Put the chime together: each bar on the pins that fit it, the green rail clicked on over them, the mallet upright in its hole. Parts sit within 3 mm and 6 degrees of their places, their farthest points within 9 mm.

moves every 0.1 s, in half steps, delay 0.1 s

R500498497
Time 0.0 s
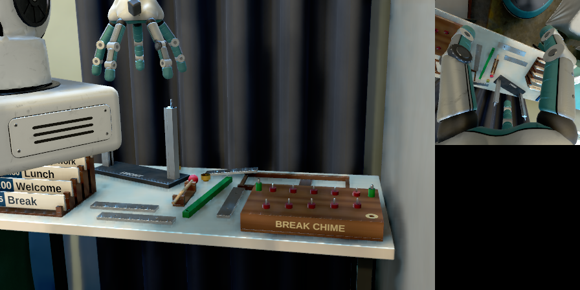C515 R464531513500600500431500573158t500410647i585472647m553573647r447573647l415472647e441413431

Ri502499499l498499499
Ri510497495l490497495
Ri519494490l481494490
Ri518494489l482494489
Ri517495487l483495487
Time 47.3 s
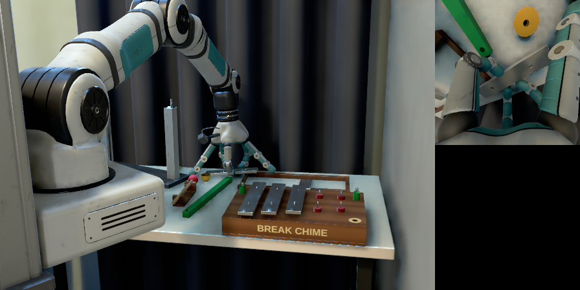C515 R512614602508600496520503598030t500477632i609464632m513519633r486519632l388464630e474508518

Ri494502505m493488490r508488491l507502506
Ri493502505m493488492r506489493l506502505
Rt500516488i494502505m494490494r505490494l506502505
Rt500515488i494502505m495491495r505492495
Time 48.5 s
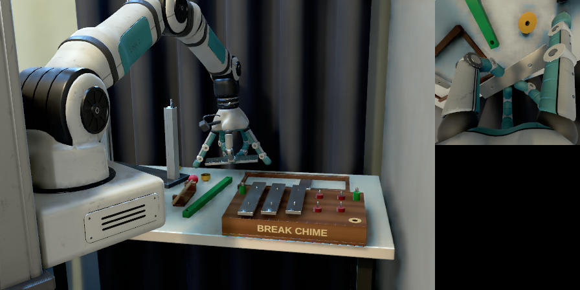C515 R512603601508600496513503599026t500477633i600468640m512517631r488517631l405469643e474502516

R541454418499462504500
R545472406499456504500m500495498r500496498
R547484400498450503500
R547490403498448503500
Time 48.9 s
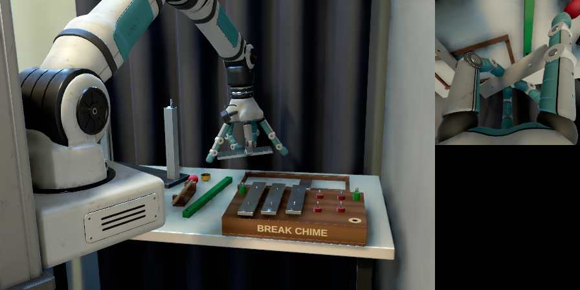C515 R521595584506600498483504598027t500477633i600468640m512517632r488517631l405469643e476487505

R546492405498448503500
R545494406498448506500
R544494408499448504500
R545494409498448503500t500511491r500495498
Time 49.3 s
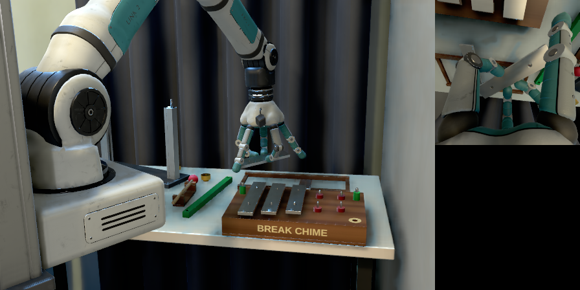C515 R531594563503600498446503584027t500477633i600468640m512517632r488517631l405469643e480477494

R547494408498448503500
R546494405499448504500
R547494403500448503500
R549494402500450503500
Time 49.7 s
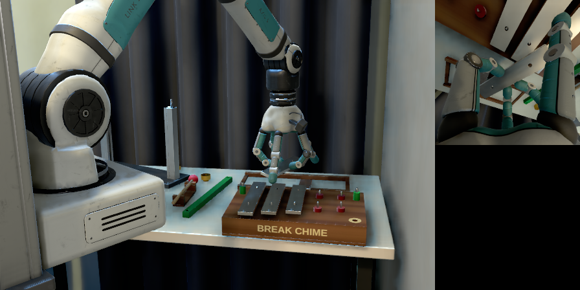C515 R542594541501600499416501554027t500477633i600468640m512517632r487517631l405469643e485470482

R547496403499456502500
R545498409500464500500
R536502422500472500500
R528504439499480502500
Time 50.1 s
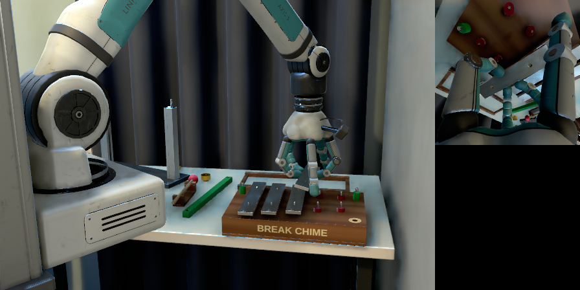C515 R551594524500600500405500531027t500477633i600468640m512517632r487517631l405469643e487468475

R519512462499488502500
R510518480
R503512492t500511490m500493497
R500502497
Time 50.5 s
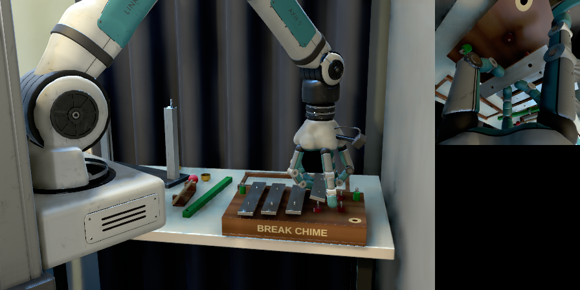C515 R554597517499600500403500523027t500477633i600468640m512517632r487517631l405469643e491469472

hold
hold
Rt500512490r500494498
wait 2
R500504497
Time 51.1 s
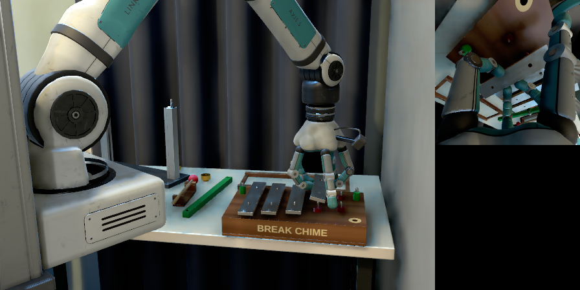C515 R554597517500600499403500523027t500477633i600468640m512517632r487517631l405469643e491469472

R500510497
R498514499
R498512499
R498510499
